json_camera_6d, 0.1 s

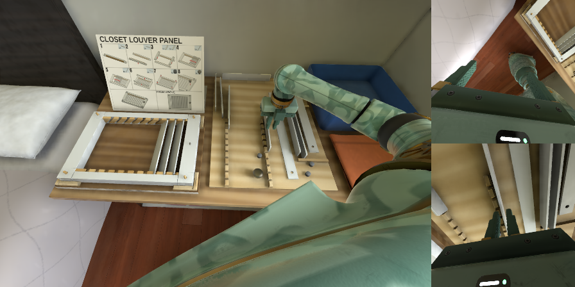R 211 -68 691, 1 56 83, 100 5 -4, 15. L -523 54 139, 0 56 83, 88 -39 26, 110. Base. Head -28 56. Camera 1394, 0 -56 -83
{"right": {"position": [0.211, -0.068, 0.691], "rotation": [0.068, -0.827, 0.558, 0.998, 0.052, -0.044], "gripper": 0.015}, "left": {"position": [-0.523, 0.054, 0.139], "rotation": [-0.468, -0.732, 0.495, 0.884, -0.388, 0.263], "gripper": 0.110}, "base": [0.000, 0.000, 0.000], "head": [-0.488, 0.978]}

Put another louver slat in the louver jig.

{"right": {"position": [0.210, -0.066, 0.694], "rotation": [0.068, -0.827, 0.558, 0.998, 0.052, -0.044], "gripper": 0.015}, "left": {"position": [-0.523, 0.054, 0.139], "rotation": [-0.468, -0.732, 0.495, 0.884, -0.388, 0.263], "gripper": 0.110}, "base": [0.000, 0.000, 0.000], "head": [-0.487, 0.978]}
